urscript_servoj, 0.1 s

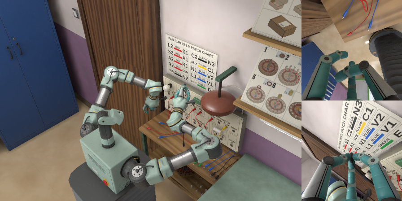R joints 107 33 -102 124 7 -76 -48, 584 -3 493, 82 48 31, 27 15 -95, 6, tips 0 -11 146, 9 6 146, -9 5 146. L joints 126 27 -130 98 -97 96 -58, 500 226 229, -2 26 -96, 9 -96 -26, 29, tips 0 -28 102, 17 -10 147, -17 -9 146. Torso joints 349. Base. Camera -456 -954 1551, 49 60 -63, 73 -68 -7
servoj([1.8758, 0.5733, -1.7759, 2.1700, 0.1145, -1.3276, -0.8376]) # right
rq_move(245) # right
set_thumb([0.000, -0.011, 0.146]) # right
set_index([0.009, 0.006, 0.146]) # right
set_middle([-0.009, 0.005, 0.146]) # right
servoj([2.1959, 0.4667, -2.2679, 1.7184, -1.6853, 1.6714, -1.0046]) # left
rq_move(204) # left
set_thumb([0.000, -0.028, 0.102]) # left
set_index([0.017, -0.010, 0.147]) # left
set_middle([-0.017, -0.009, 0.146]) # left
set_torso([0.349])
set_base([0.000, 0.000, 0.0000])

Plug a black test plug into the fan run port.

servoj([1.8628, 0.5735, -1.7793, 2.1718, 0.1053, -1.3316, -0.8349]) # right
rq_move(226) # right
set_thumb([0.000, 0.009, 0.133]) # right
set_index([-0.018, -0.010, 0.123]) # right
set_middle([0.016, -0.011, 0.125]) # right
set_base([0.000, 0.000, 0.0001])
